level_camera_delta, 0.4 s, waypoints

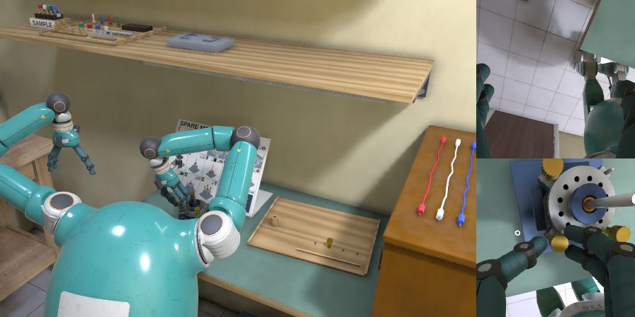R -205 837 1274, 30 95 9, 82 -21 -53, 17, tips 0 -17 146, 12 17 147, -12 17 146. L -565 720 1312, 0 100 0, 98 0 -22, 126, tips 0 75 145, 12 -74 147, -12 -74 147. Camera 1815, 0 46 89, 100 0 0

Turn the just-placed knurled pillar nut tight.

R500500499472413492483t500507500i500496500m500496500 L500500500
